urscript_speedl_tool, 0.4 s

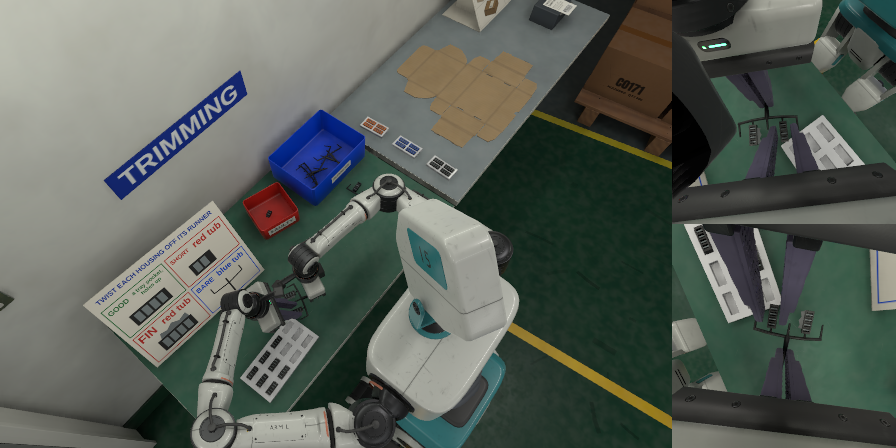R -125 1282 453, -1 100 0, -44 -1 90, 6. L -174 1270 397, 42 88 21, 44 0 -90, 23. Base. Camera 2141, -4 88 47, 100 4 0

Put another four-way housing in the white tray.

speedl(in_tool([0.000, 0.000, 0.000, 0.00, 0.00, 0.00]), a=5) # right
rq_move(255) # right
speedl(in_tool([-0.001, -0.001, 0.017, 0.01, -0.01, 0.02]), a=5) # left
rq_move(255) # left
set_base([0.000, 0.000, 0.000])
